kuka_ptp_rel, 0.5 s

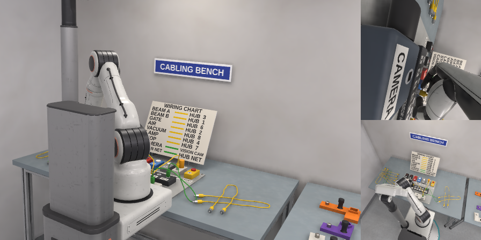R joints -63 38 119 -107 76 59, 477 279 48, 41 -77 -49, 86 50 -6, 14, tips 24 42 155, 24 92 156, 9 62 104, -14 56 90, -31 55 83. Torso joints 573. Base. Camera -860 -716 671, 85 48 -22, 51 -86 6

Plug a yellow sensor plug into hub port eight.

PTP_REL {A1 -0.21, A2 -0.64, A3 0.01, A4 0.43, A5 0.17, A6 -0.75}
GRIP(13.2)
SET_middle({middle_x -1.0, middle_y -0.5, middle_z 0.7})
SET_ring({ring_x 0.0, ring_y 0.9, ring_z 1.7})
